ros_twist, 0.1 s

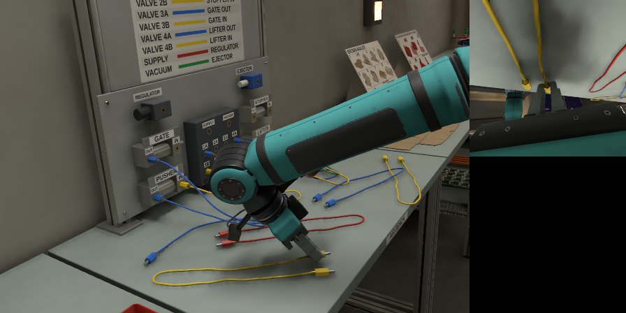R 421 328 28, -11 -60 -79, 98 -17 -1, 12. Camera -236 702 472, 90 -31 -31, -35 -93 -7

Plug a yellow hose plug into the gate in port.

twist: {linear: {x: 0.058, y: 0.021, z: 0.193}, angular: {x: -0.01, y: -0.04, z: 0.96}}
gripper: {position: 0.000}
